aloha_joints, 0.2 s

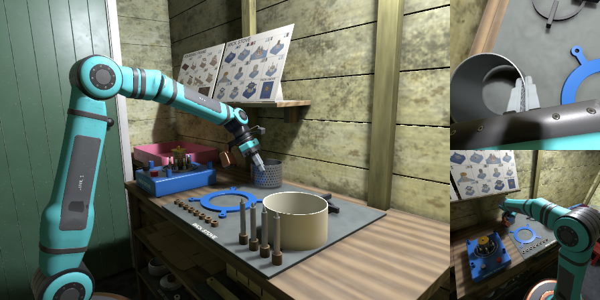R joints -5 10 101 -32 59 -101, 796 -35 99, 25 -43 -87, -86 -50 0, 4. Camera 25 -885 391, 56 81 -18, 82 -58 -4
[-0.090, 0.182, 1.767, -0.559, 1.026, -1.755, 0.03]

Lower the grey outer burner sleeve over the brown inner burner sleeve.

[-0.094, 0.146, 1.740, -0.535, 1.060, -1.824, 0.00]
